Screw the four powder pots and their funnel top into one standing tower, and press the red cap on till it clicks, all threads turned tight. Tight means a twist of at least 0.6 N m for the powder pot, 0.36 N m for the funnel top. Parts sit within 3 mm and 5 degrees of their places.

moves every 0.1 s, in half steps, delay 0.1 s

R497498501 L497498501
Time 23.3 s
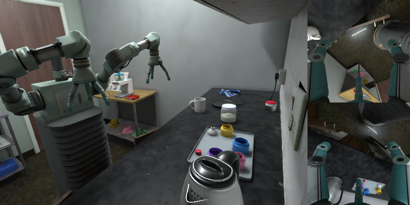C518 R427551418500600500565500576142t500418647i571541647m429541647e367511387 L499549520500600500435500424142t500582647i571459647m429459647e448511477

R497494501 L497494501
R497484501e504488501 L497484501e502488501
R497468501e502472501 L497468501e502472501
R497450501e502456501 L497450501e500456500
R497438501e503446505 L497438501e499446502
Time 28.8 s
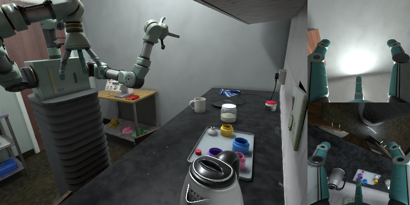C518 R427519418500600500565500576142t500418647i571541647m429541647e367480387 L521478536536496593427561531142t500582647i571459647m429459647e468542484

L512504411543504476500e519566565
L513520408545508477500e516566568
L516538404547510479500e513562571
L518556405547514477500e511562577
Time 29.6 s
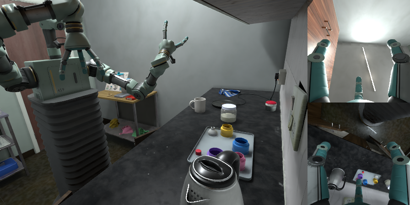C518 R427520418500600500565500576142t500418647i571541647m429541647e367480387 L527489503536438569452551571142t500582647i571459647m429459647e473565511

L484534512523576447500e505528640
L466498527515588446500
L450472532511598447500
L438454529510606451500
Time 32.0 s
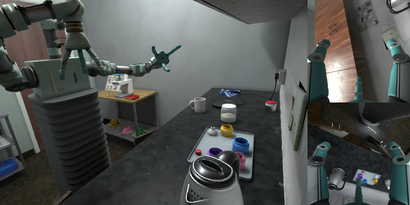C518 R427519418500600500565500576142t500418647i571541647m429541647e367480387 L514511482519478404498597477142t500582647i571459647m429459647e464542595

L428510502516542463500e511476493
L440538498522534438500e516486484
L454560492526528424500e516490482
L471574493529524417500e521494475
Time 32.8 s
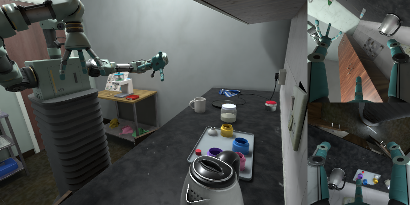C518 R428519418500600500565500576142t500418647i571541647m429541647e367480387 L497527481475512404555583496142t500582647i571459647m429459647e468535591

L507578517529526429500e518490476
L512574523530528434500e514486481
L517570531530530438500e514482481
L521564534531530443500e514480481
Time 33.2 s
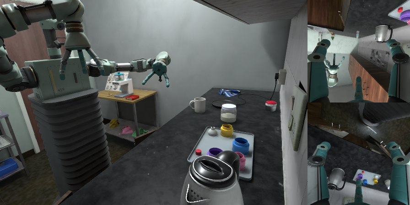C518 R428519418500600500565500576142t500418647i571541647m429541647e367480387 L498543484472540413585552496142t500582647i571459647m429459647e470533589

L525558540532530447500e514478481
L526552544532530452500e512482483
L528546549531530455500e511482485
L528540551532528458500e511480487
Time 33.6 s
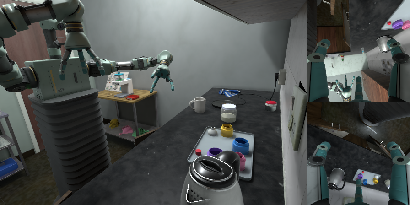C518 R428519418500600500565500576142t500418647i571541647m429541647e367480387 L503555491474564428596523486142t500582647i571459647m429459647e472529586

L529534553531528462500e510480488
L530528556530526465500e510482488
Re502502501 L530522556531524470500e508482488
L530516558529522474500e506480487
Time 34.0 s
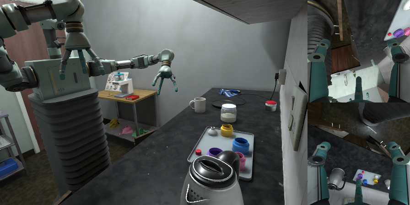C518 R427519418500600500565500576142t500418647i571541647m429541647e367480387 L509563501481582445596504472142t500582647i571459647m429459647e473525585

L528512557529522476500e506478487
L528508557528522479500e506482489
L527504555527520481500e506480487
L523500553526518483500
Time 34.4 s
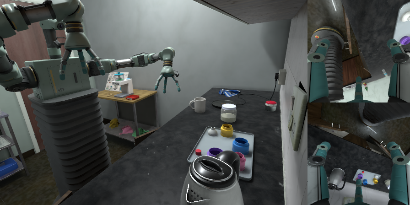C518 R427519418500600500565500576142t500418647i571541647m429541647e367480387 L516566513488593465590495457142t500582647i571459647m429459647e474521584

L521496551524516485500
L518494550523514488500
L516492547522512490500
L516492543520510492500e502482492
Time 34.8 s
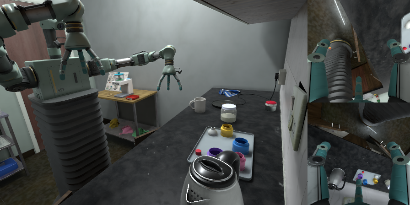C518 R428519418500600500565500576142t500418647i571541647m429541647e367480387 L520567522493597478586494449142t500582647i571459647m429459647e473519584

L514490540518510491500
L512490535517508493500
L508490534514508494500
L507490530514506496500
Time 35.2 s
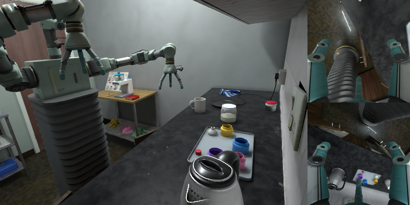C518 R428519418500600500565500576142t500418647i571541647m429541647e367480387 L523566529497599489582496443142t500582647i571459647m429459647e473517584

L506490527511506497500
L506492521509504497500
L503492518507504498500
L500494513505502497500
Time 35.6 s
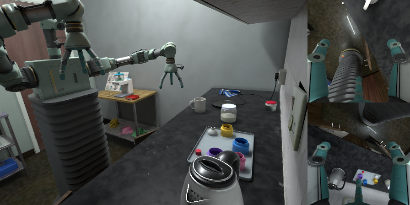C518 R428519418500600500565500576142t500418647i571541647m429541647e367480387 L525565535499600497580499440142t500582647i571459647m429459647e473515584

L499494510504502499500
hold
hold
hold
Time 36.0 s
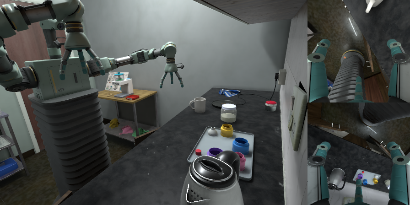C518 R427519418500600500565500576142t500418647i571541647m429541647e367480387 L525564537499600500579500439142t500582647i571459647m429459647e473515584

hold
hold
L496494501
L494492500
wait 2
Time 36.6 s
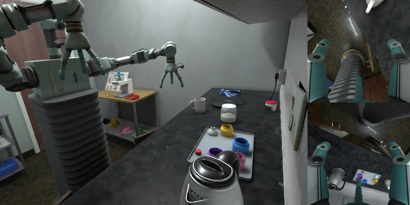C518 R428519418500600500565500576142t500418647i571541647m429541647e367480387 L525564537500600500579500439142t500582647i571459647m429459647e473515584

hold
hold
B504500494
B512501483
B522501469
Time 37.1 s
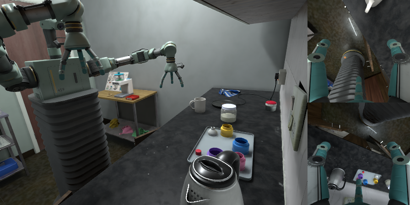C518 R427519417500600500566500575142t500418647i571541647m429541647e367480387 L526563535500600500578500438142t500582647i571459647m429459647e474515583

B531501456
B539501445
B546501436
L496496499 B550501429
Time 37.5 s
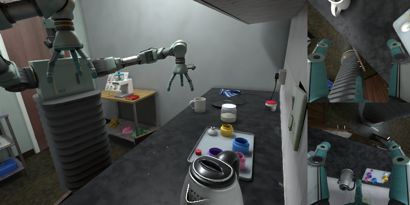C518 R426520399500600500575500566142t500418647i571541647m429541647e362480378 L539564503499600500570500428142t500582647i571459647m429459647e491515560

L493494502501500498500 B553500424
B553500423
B553500425
B550500429
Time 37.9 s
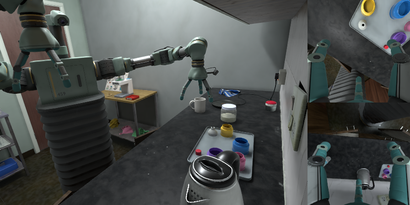C518 R418520371500600500588500548142t500418647i571541647m429541647e352480365 L551564448500600500553500415142t500582647i571459647m429459647e516515517

B546500435
B539501444
B531501455
B522501468
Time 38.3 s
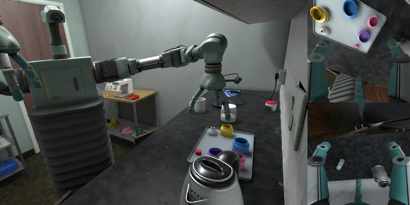C518 R407520349500600501595500532142t500418647i571541647m429541647e340480355 L552564402500600501537501407142t500582647i571459647m429459647e530515474

B513500482
hold
hold
hold
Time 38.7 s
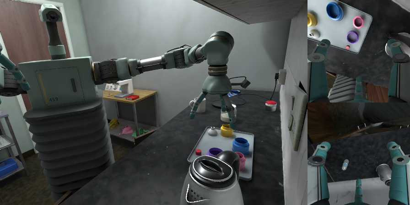C518 R403519344500600500596500528142t500418647i571541647m429541647e335480352 L550564390500600500533500405142t500582647i571459647m429459647e533515459

hold
hold
hold
hold
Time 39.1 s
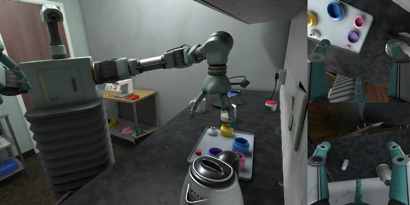C518 R404519345500600500596500528142t500418647i571541647m429541647e336480352 L550564391500600500533500405142t500582647i571459647m429459647e532515459

hold
hold
hold
hold
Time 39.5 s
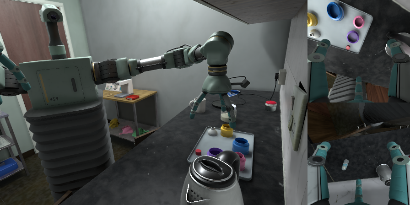C518 R404519345500600500596500528142t500418647i571541647m429541647e336480352 L550564391500600500533500405142t500582647i571459647m429459647e532515459

hold
L500516506500502500500t500492500i493504500m507504500
L505540516500504500500t500488500i489506500m511506500
L514578528500508500500t500489500i490506500m510506500
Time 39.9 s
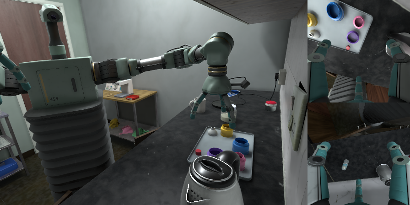C518 R404519344500600500596500528142t500418647i571541647m429541647e336480352 L551565391500600500532500405139t500578647i567461647m433461647e532515459

L520608536500512500500t500491500i491505500m509505500
L520630536500514500500t500494500i490506500m510506500
L516632530500516500500t500495500i490506500m510506500
L508608520498512499500t500495500i491505500m509505500
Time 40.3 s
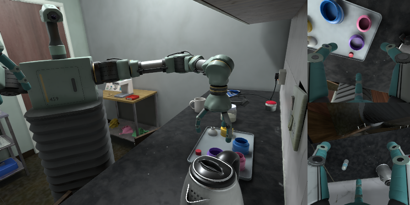C518 R404519345500600500596500528142t500418647i571541647m429541647e336480352 L554585397500600501525501403112t500566647i555468647m445468647e533521464

L503578511498508499500t500493500i491505500m509505500
L499540504498504499500t500492500i496502500m504502500
Lt500492500i496502500m504502500
L497500501t500492500
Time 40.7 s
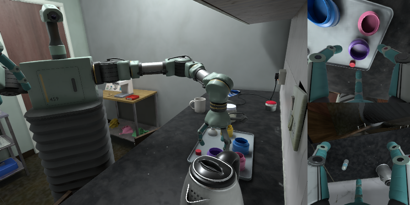C518 R404519344500600500596500528142t500418647i571541647m429541647e336480352 L555599398500600500520500402094t500558647i546473647m454473647e533526464

Lt500495500i488507499m512507499
Lt500501500i499501500m501501500
Lt500498500
R499498504501498498500t500504500i497498500m503498500 L497498501
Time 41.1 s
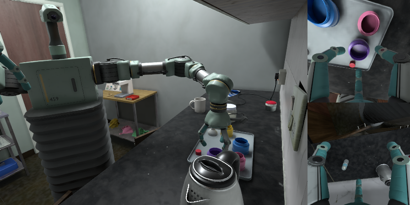C518 R404519344500600500596500528142t500418647i571541647m429541647e336480352 L555599398500600500520500402082t500553647i540477647m460477647e533526464

R507504504504492493500t500512500i490494500m510494500 L497508501
R520510509509482486500i490494500m510494500 L497522503
R542522513513466473500t500510499i491495499m509495499 L497546503501500498500
R562532518517454461500t500507499i491495499m509495499 L497562501
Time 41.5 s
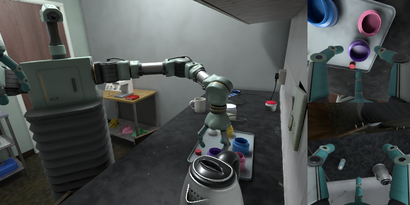C518 R406521345505600504594494534125t500429647i561535647m439535647e336482351 L555602399500600500520500402085t500551647i544475647m456475647e533526464

R574540519518444451500t500506500i490495500m510495500 L497562501
R576542520517442447500t500505500i489494500m511494500 L496546501t500496500i497502500m503502500
R577542522513444441500t500506500i490494500m510494500 L497524501t500495500i496502500m504502500
R576542524509446440500t500507500i496497500m504497500 L497508501498498499500
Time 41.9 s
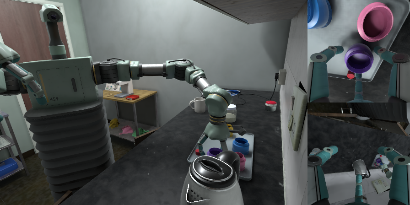C518 R420528349529594520572465560103t500437646i550529647m450529647e338497344 L555612398500600501520500402083t500549647i543475647m457475647e533529462

R578542525504448436500t500508500i497498500m503498500 L497498501498496499500t500495500i496502500m504502500
R579542523500450435500t500508500 Lt500495500i496503500m504502500
R579542523497454432500i487493499m513493499 L497496503500496500500t500495500i496503500m504503500
R577544521495458431500t500499500i499499500m501499500 L497492501t500494500i495503500m505503500
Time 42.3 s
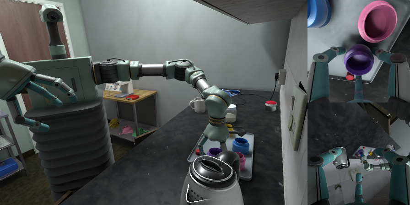C518 R437536354556574537525442577087t500447646i544525646m456525646e341523340 L555613398500600500522500403070t500542647i538478647m462478647e533530462

R579544523492462428500t500501500i497498500m503498500 L497474501t500494500i495502500m505503500
R579544523490466427500i505503500m495503500 L496446501499496502500t500498499i498501499m502501499
R580542526486470424500i503502500m497502500 L491402501491484514500t500486496i482511495m518511495
R580540526485474424500 L484368499485468529500t500472489i466520484m534520484
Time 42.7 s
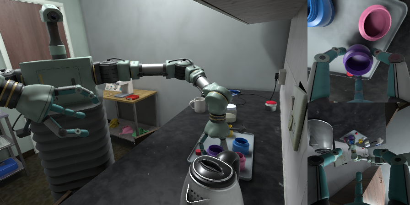C518 R453543358574547549481445581086t500448646i543525646m457525646e347546343 L555605398498600499526499403066t500540647i536479647m464479647e533528464

R581538530483478423500 L460352494478452548500t500463484i456526475m544525475
R583536531481484422500 L435356486476440562500
R584534531481490422500 L410368480479434573500t500465485
R584532531479494422500 L393380474483436579500m542525476
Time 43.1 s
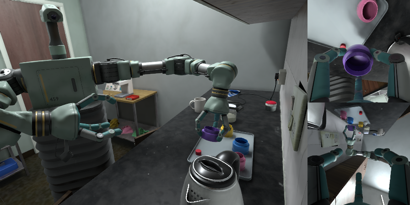C518 R466549362582519554453467582087t500448646i544526646m456526646e355562350 L547583396474595482552499415063t500538646i535479646m465479646e533525470

R583524535479500422500 L383390471490440583500
R580516538478504424500 L378398469495444587500
R564506535482506438500 L374402466502450591500
R546498527487506454500 L372406465506454594500
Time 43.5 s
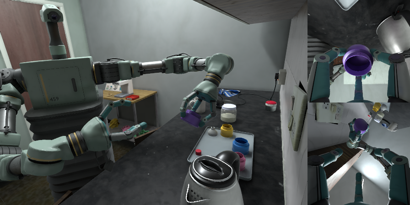C518 R481552368583487555445501583087t500448646i544526646m456526646e370579365 L526563390441571461574527438063t500538646i535479646m465480646e532524477

R520496517493504475500 L369420458509462597500
R506496508 L368438453512468594500
L389470454511480571500
L418494461507490542500
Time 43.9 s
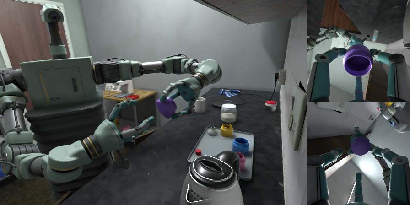C518 R486552371581476554448513584087t500448646i544526646m456526646e377582372 L503549382421533448558569457063t500538646i535479646m465480646e531525481

L454506475503496518500
L478506489500498506500
hold
hold
